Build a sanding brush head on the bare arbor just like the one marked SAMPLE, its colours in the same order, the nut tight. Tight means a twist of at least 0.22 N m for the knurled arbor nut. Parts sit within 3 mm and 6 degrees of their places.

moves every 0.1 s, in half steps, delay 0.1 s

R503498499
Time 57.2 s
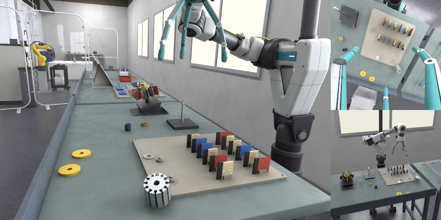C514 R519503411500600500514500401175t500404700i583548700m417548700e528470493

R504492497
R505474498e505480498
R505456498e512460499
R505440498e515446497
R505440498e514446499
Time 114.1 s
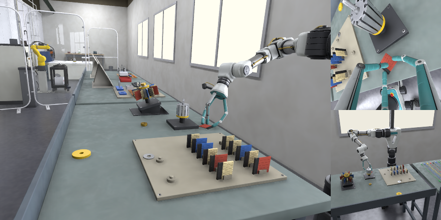C514 R553580503462581455558558557031t500504695i528511699m471511699e658489573

hold
Rt500499500
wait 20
R502490497
R502484497
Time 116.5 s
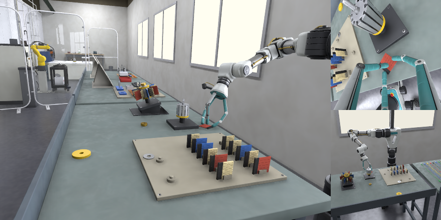C514 R553580503462581455558558557030t500503695i528511699m471511699e658489573

R502474497
R501468498e514506500
R501456498
R503446499
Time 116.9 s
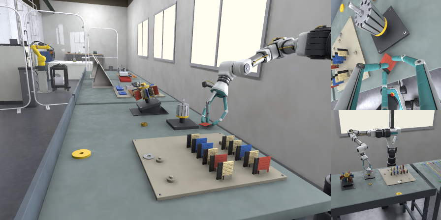C514 R553577503462581455558558557030t500503695i528511699m471511699e659489572

R502440497
R502442497
R502456497
hold
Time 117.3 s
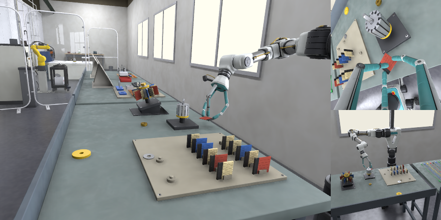C514 R553569503462581455558558557030t500503695i528511699m471511699e662490572

hold
hold
hold
hold
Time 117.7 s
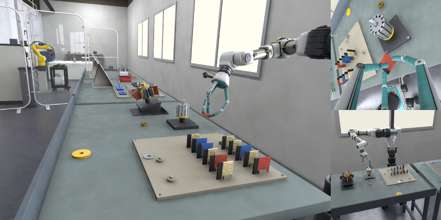C514 R553566503462581455558558557030t500503695i528511699m471511699e663490572

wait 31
R500470496502498501500
R498444492504494505500e504510498
R490426482509484513500
R483428470513472520500
R477440462516462527500
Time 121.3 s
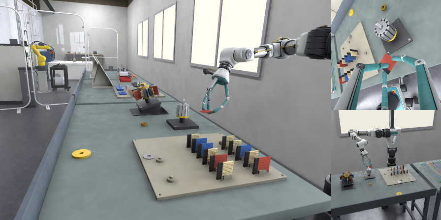C514 R552560502462581456555558560030t500503695i528511699m471511699e663490572

R476454456519456531500
R475468453519454533500
R475476453521454534500
R473484452523454535500
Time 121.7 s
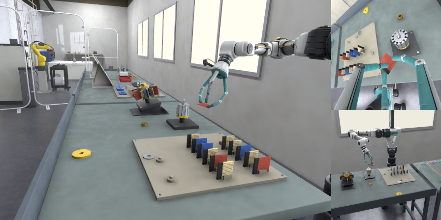C514 R548552496460580455532559574030t500503695i528511699m471511699e658490572

R473488452523454535500
R473494452524454534500
R475496453524456534500
R475498453524456534500
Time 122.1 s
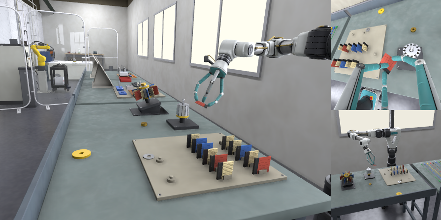C514 R544550489456577454502552585030t500503695i528511699m471511699e652489573

R475500453524456534500
R475500453523456535500
R475500453525456535500
R473498452524458537500
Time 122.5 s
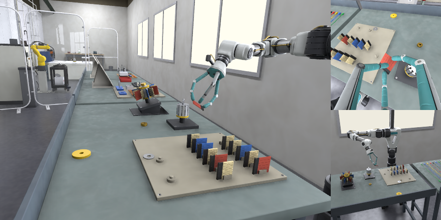C514 R539550482454575453474539588030t500503695i528511699m471511699e645489572

R473498452525458535500
R473498452525458535500
R475500453527458536500
R475500453527458536500
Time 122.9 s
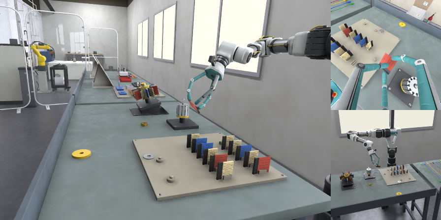C514 R535550475451573452449520583030t500503695i528511699m471511699e637489571

R475500453527458536500
R475500453527458536500
R475498453527460536500
R475498453529460537500
